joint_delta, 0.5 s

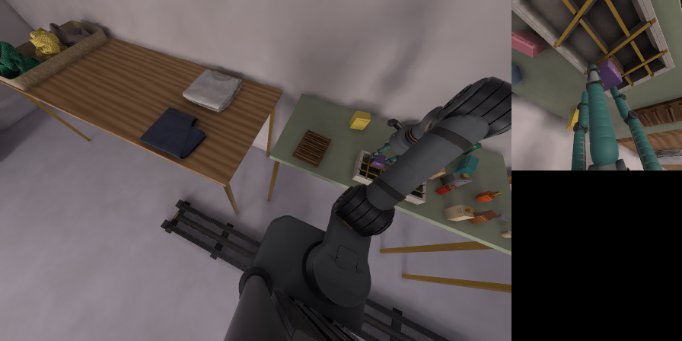R joints 1 22 38 102 4 31 49, 641 -151 76, 25 0 -97, -97 0 -25, 58. Torso joints 759. Base. Camera -2 196 753, 42 20 -89, 43 -90 0

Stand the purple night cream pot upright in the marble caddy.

R499502520505518472494494 B500500500
